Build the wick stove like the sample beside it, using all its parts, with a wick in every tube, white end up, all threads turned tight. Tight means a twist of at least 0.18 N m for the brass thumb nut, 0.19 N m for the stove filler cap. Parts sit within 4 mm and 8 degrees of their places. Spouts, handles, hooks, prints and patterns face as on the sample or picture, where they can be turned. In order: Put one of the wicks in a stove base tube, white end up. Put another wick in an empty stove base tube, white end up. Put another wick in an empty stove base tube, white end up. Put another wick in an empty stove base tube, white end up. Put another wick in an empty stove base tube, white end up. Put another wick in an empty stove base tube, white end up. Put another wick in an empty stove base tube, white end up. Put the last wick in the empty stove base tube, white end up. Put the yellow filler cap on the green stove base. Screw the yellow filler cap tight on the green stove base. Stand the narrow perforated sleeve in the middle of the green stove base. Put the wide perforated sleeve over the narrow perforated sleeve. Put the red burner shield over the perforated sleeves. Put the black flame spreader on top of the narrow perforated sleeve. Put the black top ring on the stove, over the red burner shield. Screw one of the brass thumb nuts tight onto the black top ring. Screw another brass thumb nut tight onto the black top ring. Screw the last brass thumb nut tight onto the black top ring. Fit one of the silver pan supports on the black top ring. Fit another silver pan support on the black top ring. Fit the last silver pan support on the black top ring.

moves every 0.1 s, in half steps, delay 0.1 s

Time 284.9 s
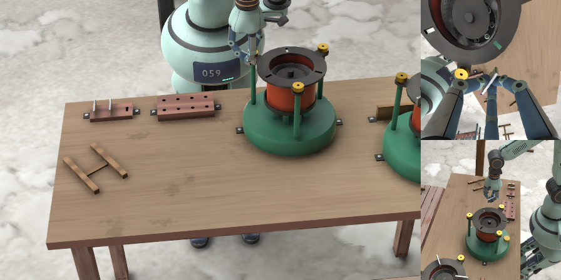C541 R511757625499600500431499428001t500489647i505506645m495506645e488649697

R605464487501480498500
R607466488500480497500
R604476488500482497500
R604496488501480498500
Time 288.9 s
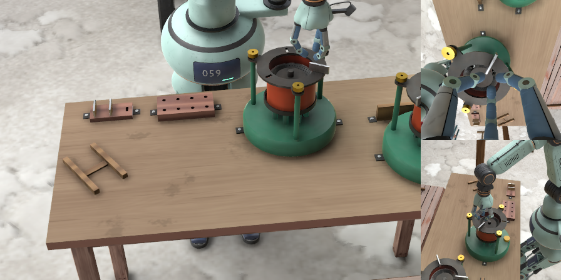C541 R548752621503600502450503414023t500479647i516510646m484510646e500654683

R400516510500518503500t500501500
R400528510500518503500
R400534510499518502500
R403534509499518502500
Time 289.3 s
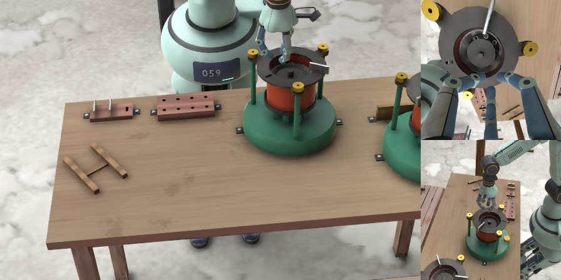C541 R526756623503600502438503422024t500480647i517510646m483510646e492651690

R400536510500520503500
R400538510500520503500
R402538511500518503500
R403536512500518503500
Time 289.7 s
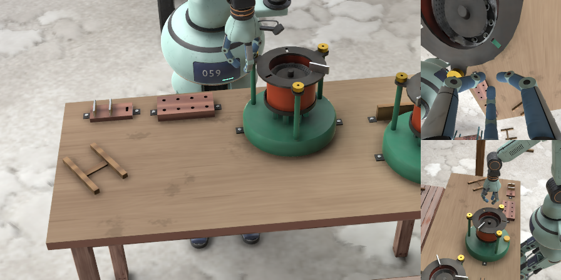C541 R504764625502600502427503432024t500480647i517510646m483510646e488650693

R403536512500518503500
R404536515499518502500
R404536518499518502500
R404536521500518503500
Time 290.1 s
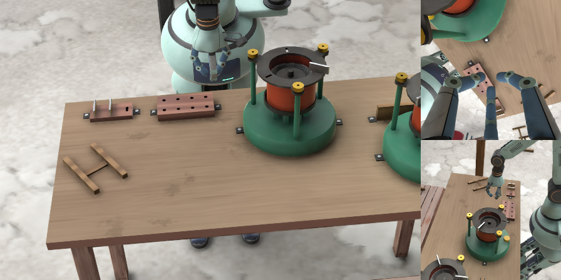C541 R482772628502600501418502442024t500480647i517510646m483510646e486650692

R406536522500518503500
R404536525500520503500
R404536528500520503500
R406536529500518503500
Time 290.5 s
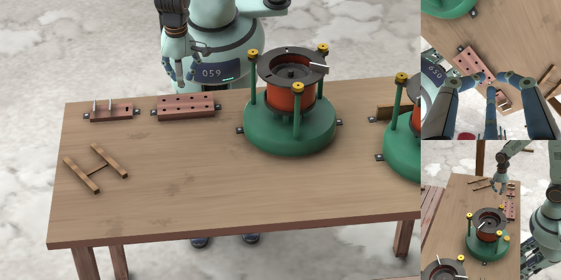C541 R461780634502600501411502455024t500480647i517510646m483510646e482652688

R407538530500518503500
R406538532499518502500
R407536530499518502500
R404536531500518503500
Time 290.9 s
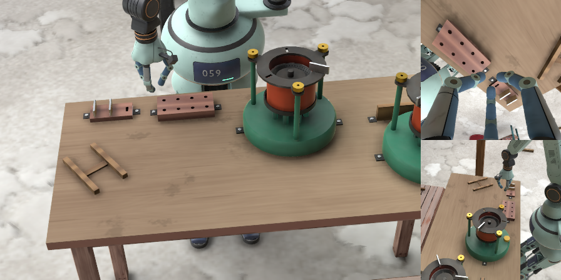C541 R440788641502600500405502468024t500480647i517510646m483510646e473654682

R406538529500518503500
R406542529500518503500
R408548529500520503500
R415550526500518503500
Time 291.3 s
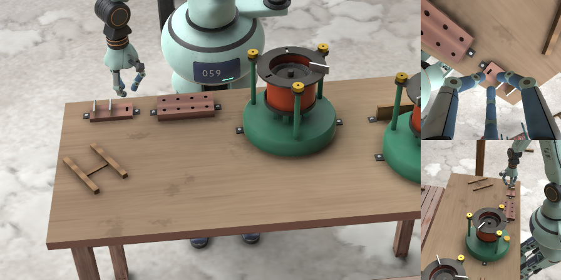C541 R420797648501600500402501482024t500480647i517510646m483510646e459660676

R433558519500516503500
R458560513499512502500
R478556506499506502500
R494544501
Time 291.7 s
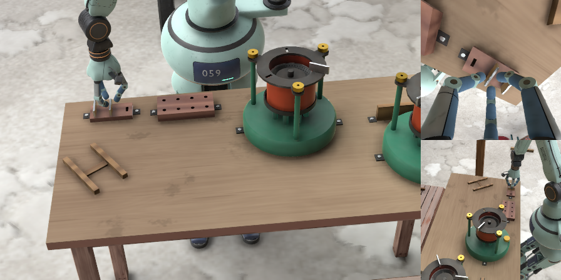C541 R407809652501600500400501493024t500480647i517510646m483510646e445669671

R501526498
hold
R500500500
hold
Rt500505500i496497500m504497500
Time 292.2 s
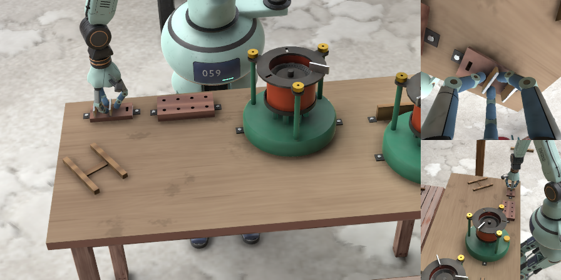C541 R407814652500600500400500493024t500480647i517510646m483510646e441673669

hold
Rt500505500m504497500
Rt500505500i496498500m504497500
Rt500505500i496498500m504498500
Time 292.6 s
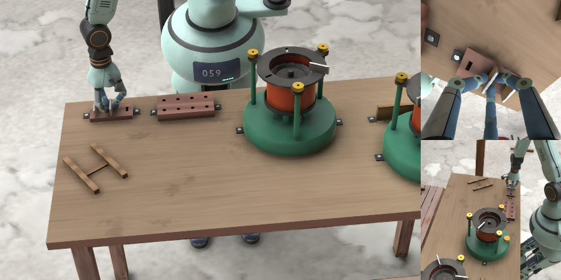C541 R407814652500600500400500493014t500486647i513508646m487508647e441673669

Rt500501500i496498500m504498500
Ri495497500m500500499
Ri495496499m499500499
Rt500500499i495496499
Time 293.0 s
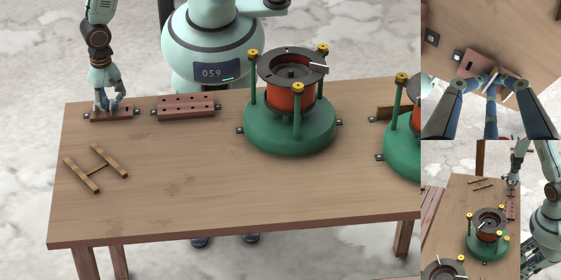C541 R407814652500600500400500493009t500486647i510507647m489507647e441673669

Ri495496499
Rt500507497i494496496m505496497
Rt500515493i486491489m515491491
Rt500522488i478486482m523487484
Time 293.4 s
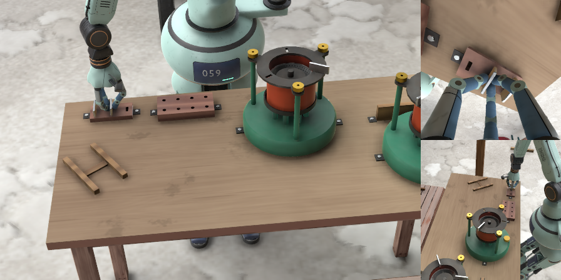C541 R407814652500600500400500493005t500487647i505505646m490506645e441673669

Rt500522488i478484481m522487484
R500496500
R503474500t500520488
R509448502
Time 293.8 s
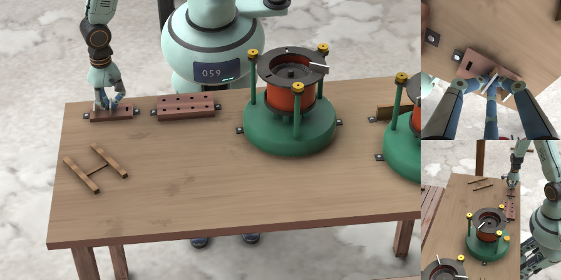C541 R407813652500600500400500493002t500489646i504505645m493505644e441672669

R530426500
R551418499
R574424498
R587434498
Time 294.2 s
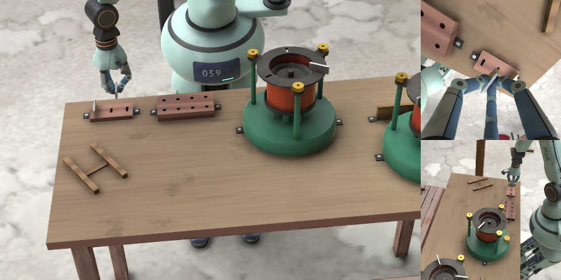C541 R415797652500600499400499493002t500489646i504505645m493505644e453662676

R594444498
R596452499501502498500
R598456499
R600458497501500498500
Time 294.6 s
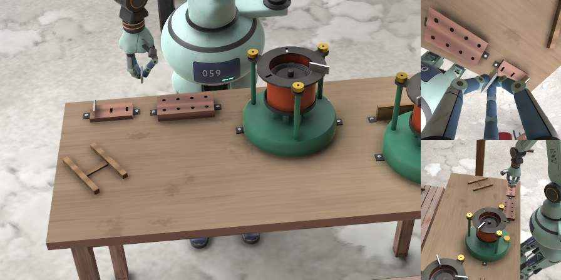C541 R436785651499600500400499494002t500489646i504505645m493505644e472653686

R600458497
R600456497
R600456497
R601456496
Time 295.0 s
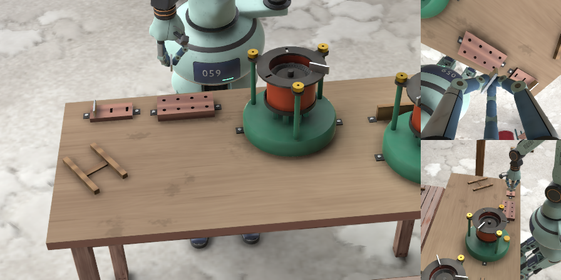C541 R458775651499600500400499493001t500489646i504505645m493505644e485649701

R599458495
R601456496
R601456496
R599458495
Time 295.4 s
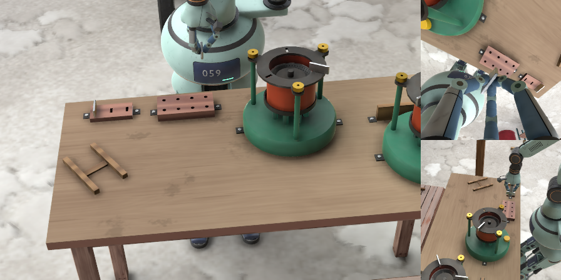C541 R480766650499600500400499493001t500489646i504505645m493505644e488647716

R598458496
R599456495498500499500
R601456496
R602458494
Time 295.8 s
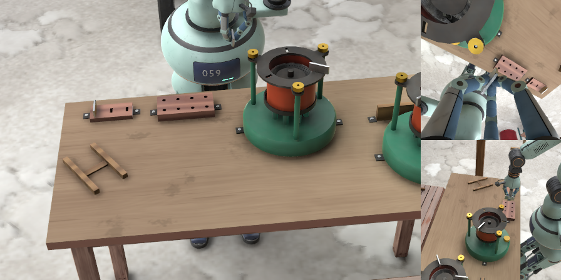C541 R501756649499600499400499493001t500489646i504505645m493505644e482648721

R602460494
R605468494
R606488495
R601510496
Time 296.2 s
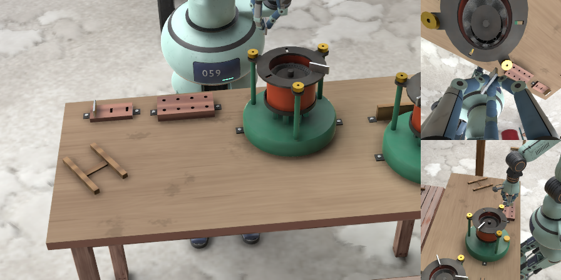C541 R524749649499600499400499493001t500489646i504505645m493505644e478648715

R568534496
R530548497
R508534499
R503512500
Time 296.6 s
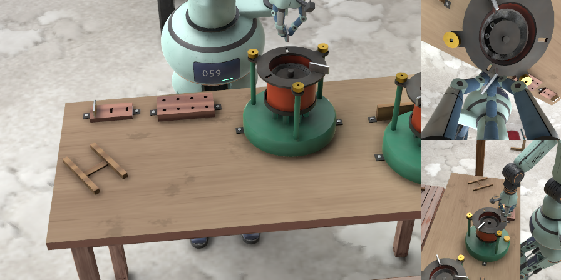C541 R535756648499600500400499493001t500489646i504505645m493505644e485648704

hold
hold
R502520497492498494500
R502540497486496489500
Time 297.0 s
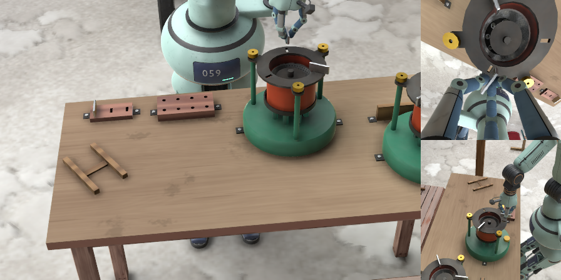C541 R536757648501600499400501493001t500489646i504505645m493505644e485648703

R501530498490496493500
R500512500
R498504499
R496504502
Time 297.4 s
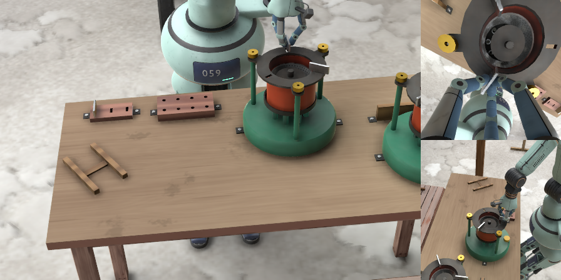C541 R536762648505600493401504491001t500489646i504505645m493505644e485648704

hold
R500502503504500501500i478484481
R503502500512500501500
R502504494514500501500
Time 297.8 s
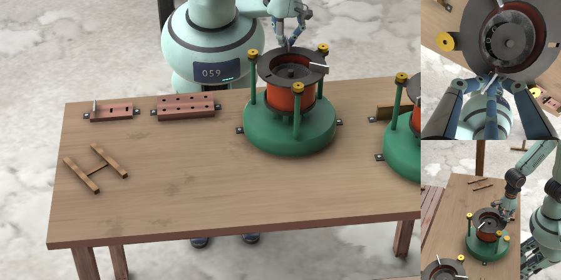C541 R536763648505600495401504491001t500489646i504506645m494506644e485648703

R502504494510500500500
hold
hold
hold
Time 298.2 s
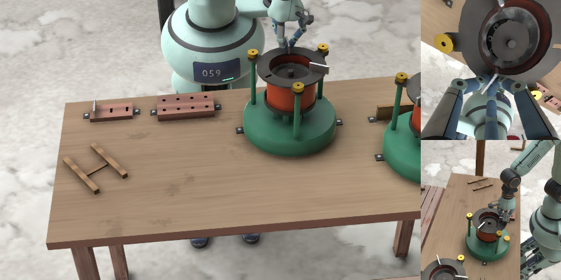C541 R536764647505600501401505491001t500489646i504506645m493506644e488649700

hold
R500504500
R500510500
hold
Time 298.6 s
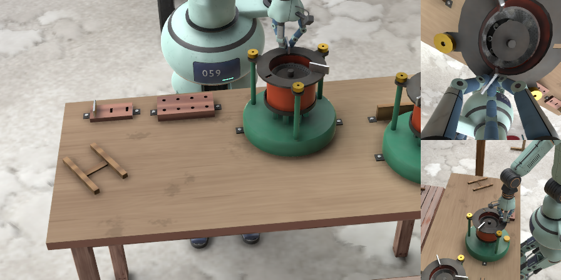C541 R536764647505600501401505491001t500489646i504506645m493506644e488649700

hold
hold
Rt500515492i483488487m515490489
Rt500505497i494496496m506496497
R500498500t500499500i501500500m499500500
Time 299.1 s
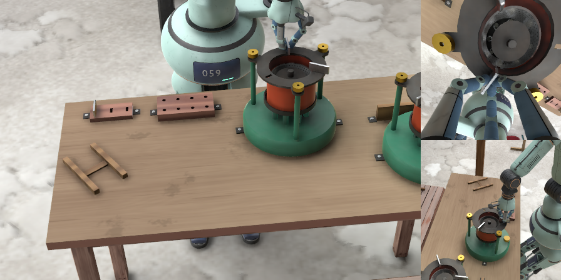C541 R536765647505600501401505491002t500489646i504506645m493506644e489649699

R500494500t500497500i503501500m497502500
R500478500t500496500i504502500m496502500
R497458500t500493499i510504500m494503501
R479446502t500494500i510503501m494502502
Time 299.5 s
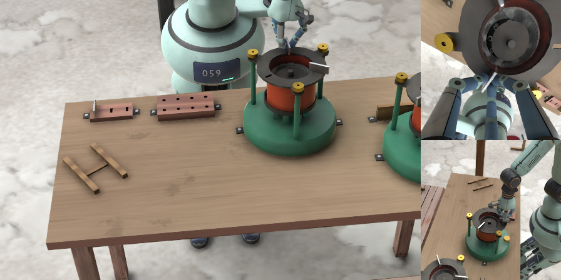C541 R536763647505600501401505491008t500485646i507507646m490507644e487649701

R454444501502502501500t500497500m495502502
R426466502m496501501
R405496503
R400520503i501500500
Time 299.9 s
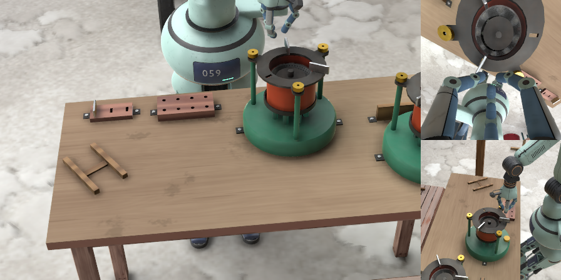C541 R526752648505600502400505492022t500480646i516510646m484510646e481648710

R400532503
R400538503499500504500
R400540503
R399542504
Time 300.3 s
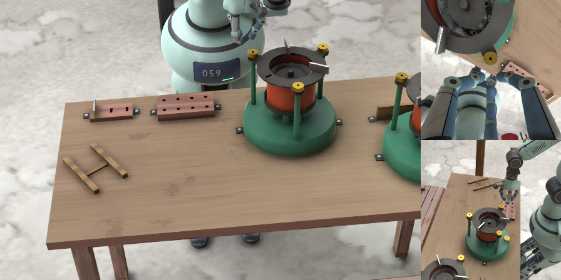C541 R504758648504600501400505492024t500480646i517510646m483510646e482648718

R402542504
R400542503
R403540502
R400540503
